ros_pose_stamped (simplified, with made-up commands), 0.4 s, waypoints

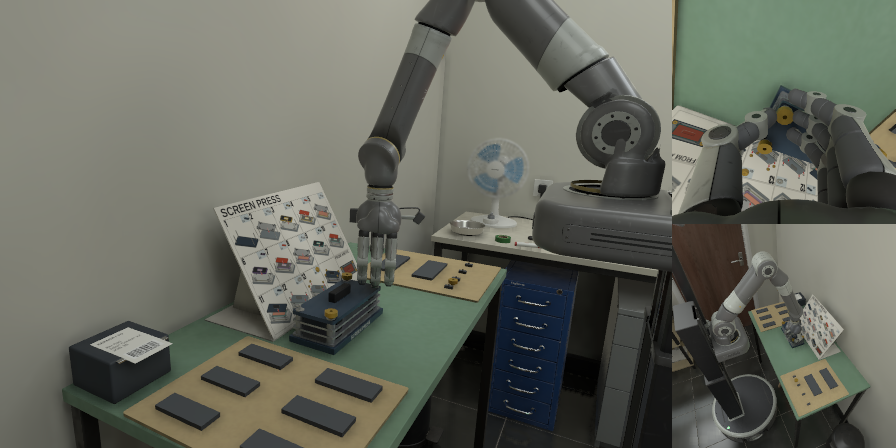R 498 4 101, 0 3 -100, -39 92 3, 21, tips 0 -22 176, 30 14 178, 0 22 179, -30 16 177. Base. Camera 89 968 481, 46 -85 -24, -88 -48 2
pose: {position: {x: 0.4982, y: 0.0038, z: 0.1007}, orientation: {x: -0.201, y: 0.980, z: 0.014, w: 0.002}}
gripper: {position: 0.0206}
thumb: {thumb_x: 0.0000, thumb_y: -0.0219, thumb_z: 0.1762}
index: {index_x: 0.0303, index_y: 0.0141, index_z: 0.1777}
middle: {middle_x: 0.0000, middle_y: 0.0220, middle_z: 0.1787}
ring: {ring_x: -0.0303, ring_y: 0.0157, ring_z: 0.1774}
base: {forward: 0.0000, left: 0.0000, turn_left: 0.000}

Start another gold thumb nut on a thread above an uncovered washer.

pose: {position: {x: 0.4970, y: 0.0041, z: 0.1004}, orientation: {x: 0.243, y: 0.970, z: 0.008, w: 0.008}}
gripper: {position: 0.0058}
thumb: {thumb_x: 0.0000, thumb_y: -0.0196, thumb_z: 0.1752}
index: {index_x: 0.0303, index_y: 0.0144, index_z: 0.1778}
middle: {middle_x: 0.0000, middle_y: 0.0160, middle_z: 0.1766}
ring: {ring_x: -0.0303, ring_y: 0.0159, ring_z: 0.1771}
base: {forward: -0.0001, left: 0.0000, turn_left: 0.000}
